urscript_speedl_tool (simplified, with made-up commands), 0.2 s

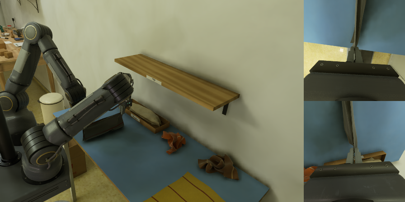R -131 671 1088, -6 98 21, -65 -20 74, 3. L -308 672 932, 0 97 26, 65 20 -74, 3. Base. Camera 784, 3 48 88, 100 -6 0

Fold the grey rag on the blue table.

right: speedl(in_tool([0.005, -0.118, 0.045, -0.37, 0.02, 0.04]), a=5)
right: rq_move(243)
left: speedl(in_tool([-0.004, 0.116, 0.045, 0.36, -0.01, 0.07]), a=5)
left: rq_move(249)
set_base([0.000, 0.000, 0.00])
